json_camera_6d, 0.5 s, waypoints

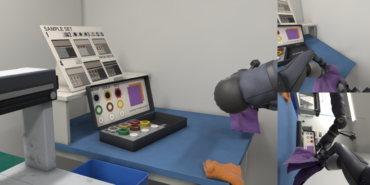R 465 50 1171, -59 16 79, -75 -48 -46, 0, tips 13 40 125, 24 48 125, 4 51 127, -10 43 56, -22 42 51. L 399 44 1206, 47 64 61, 64 23 -74, 0, tips 14 -38 125, 23 -50 126, 8 -52 126, -10 -43 56, -22 -41 51. Base. Camera 432, 0 -98 -20
{"right": {"position": [0.465, 0.050, 1.171], "rotation": [-0.299, 0.864, -0.405, -0.749, -0.475, -0.462], "gripper": 0.000, "thumb": [0.013, 0.040, 0.125], "index": [0.024, 0.048, 0.125], "middle": [0.004, 0.051, 0.127], "ring": [-0.010, 0.043, 0.056], "little": [-0.022, 0.042, 0.051]}, "left": {"position": [0.399, 0.044, 1.206], "rotation": [0.616, -0.728, 0.301, 0.635, 0.234, -0.736], "gripper": 0.000, "thumb": [0.014, -0.038, 0.125], "index": [0.023, -0.050, 0.126], "middle": [0.008, -0.052, 0.126], "ring": [-0.010, -0.043, 0.056], "little": [-0.022, -0.041, 0.051]}, "base": [0.000, 0.000, 0.000]}

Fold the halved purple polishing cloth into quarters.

{"right": {"position": [0.458, 0.059, 1.163], "rotation": [-0.323, 0.882, -0.344, -0.754, -0.459, -0.470], "gripper": 0.000, "thumb": [0.017, 0.061, 0.117], "index": [0.021, 0.039, 0.121], "middle": [0.005, 0.040, 0.121], "ring": [-0.010, 0.043, 0.056], "little": [-0.021, 0.041, 0.051]}, "left": {"position": [0.390, 0.057, 1.194], "rotation": [0.617, -0.728, 0.300, 0.635, 0.235, -0.736], "gripper": 0.000, "thumb": [0.017, -0.061, 0.117], "index": [0.021, -0.041, 0.122], "middle": [0.005, -0.040, 0.121], "ring": [-0.011, -0.042, 0.057], "little": [-0.021, -0.041, 0.051]}, "base": [0.000, 0.000, -0.001]}
